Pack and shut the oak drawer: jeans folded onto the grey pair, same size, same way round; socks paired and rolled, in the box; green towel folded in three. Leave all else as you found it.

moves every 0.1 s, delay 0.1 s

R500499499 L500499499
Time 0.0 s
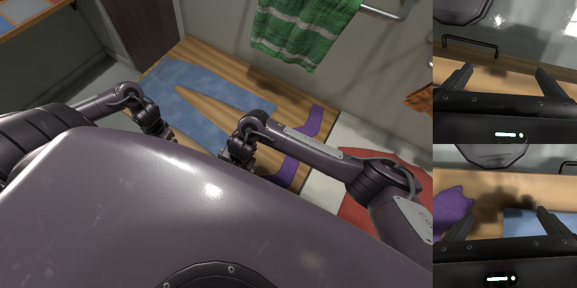C567 R518669297500600500412500547110e583589265 L447669324500600500412500547110e389581282 E527567

E490490
E465465
E434435
E411413
E408410
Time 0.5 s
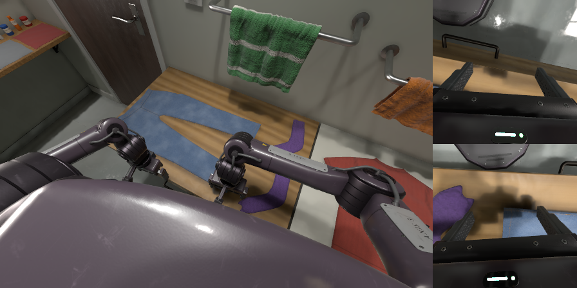C554 R504672296500600500403500526110e574593279 L428673306500600500403500526110e381585252 E515554

R501500499 E427429
hold
hold
hold
hold
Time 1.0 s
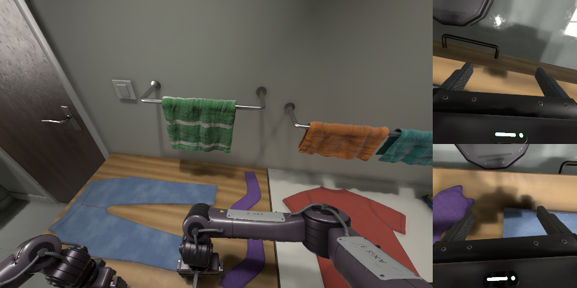C540 R488677291500600500400500500110e560598293 L412678282500600500400500501110e380590218 E500540

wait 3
E506500
E525498
E555496
E588493
E617491
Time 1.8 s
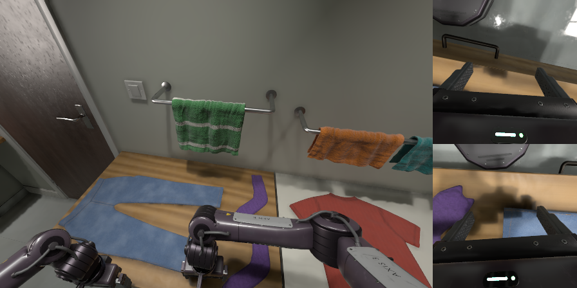C539 R496677292500600500401500514110e568598284 L420678294500600500401500515110e380590234 E508539

E636489
E644489
E639489
E622491
E594493
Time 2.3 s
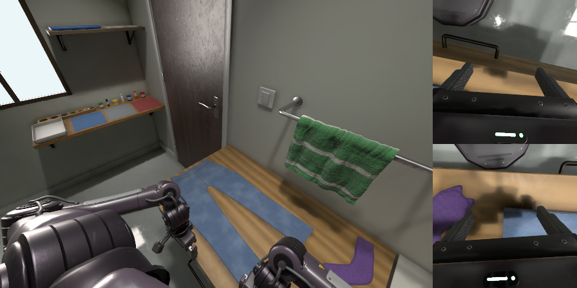C536 R540679278500600500435500576110e588599224 L483679329500600500436500577110e414591312 E550536

E559496
hold
hold
hold
hold
